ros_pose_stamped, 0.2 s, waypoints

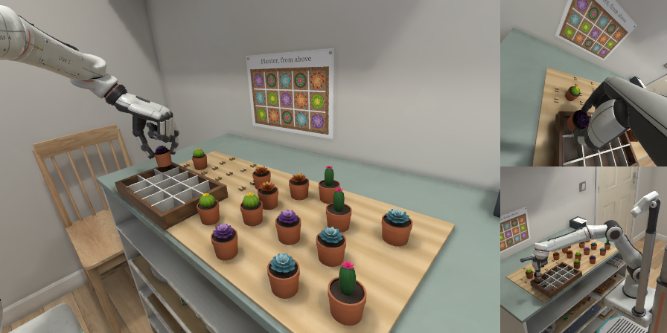R 551 420 108, 0 -1 -100, 86 -50 1, 28, tips 21 32 177, 21 99 178, 9 64 91, -14 60 81, -31 59 74. Base. Camera 201 -396 375, 60 70 -39, 72 -68 -10
pose: {position: {x: 0.5512, y: 0.4202, z: 0.1081}, orientation: {x: 0.867, y: 0.499, z: -0.001, w: 0.004}}
gripper: {position: 0.0282}
thumb: {thumb_x: 0.0213, thumb_y: 0.0316, thumb_z: 0.1769}
index: {index_x: 0.0209, index_y: 0.0986, index_z: 0.1782}
middle: {middle_x: 0.0093, middle_y: 0.0636, middle_z: 0.0914}
ring: {ring_x: -0.0140, ring_y: 0.0596, ring_z: 0.0814}
little: {little_x: -0.0306, little_y: 0.0586, little_z: 0.0741}
base: {forward: 0.0000, left: 0.0000, turn_left: 0.000}

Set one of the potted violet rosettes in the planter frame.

pose: {position: {x: 0.5509, y: 0.4198, z: 0.1036}, orientation: {x: 0.866, y: 0.499, z: 0.000, w: 0.002}}
gripper: {position: 0.0126}
thumb: {thumb_x: 0.0219, thumb_y: 0.0371, thumb_z: 0.1758}
index: {index_x: 0.0217, index_y: 0.0914, index_z: 0.1769}
middle: {middle_x: 0.0093, middle_y: 0.0631, middle_z: 0.0914}
ring: {ring_x: -0.0144, ring_y: 0.0593, ring_z: 0.0817}
little: {little_x: -0.0298, little_y: 0.0581, little_z: 0.0746}
base: {forward: 0.0002, left: 0.0004, turn_left: 0.000}
